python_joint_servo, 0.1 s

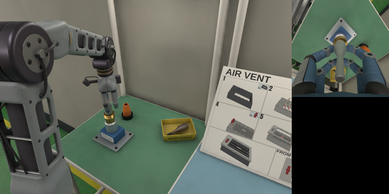R joints -23 5 110 0 65 -21, 722 169 180, 0 -1 -100, 72 69 0, 26, tips 18 -21 146, 18 21 146, -18 6 141, -18 -5 141. Torso joints 216. Camera 241 -374 684, 66 50 -55, 57 -82 -6
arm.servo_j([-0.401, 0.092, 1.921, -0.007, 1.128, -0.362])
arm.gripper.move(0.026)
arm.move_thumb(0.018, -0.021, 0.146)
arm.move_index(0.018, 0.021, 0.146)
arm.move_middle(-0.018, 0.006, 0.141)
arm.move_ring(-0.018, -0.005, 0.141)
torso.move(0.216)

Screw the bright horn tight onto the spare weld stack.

arm.servo_j([-0.399, 0.073, 1.944, -0.006, 1.128, 0.168])
arm.gripper.move(0.011)
arm.move_thumb(0.019, -0.001, 0.138)
arm.move_index(0.018, -0.005, 0.135)
arm.move_middle(-0.018, -0.004, 0.137)
arm.move_ring(-0.018, 0.004, 0.137)
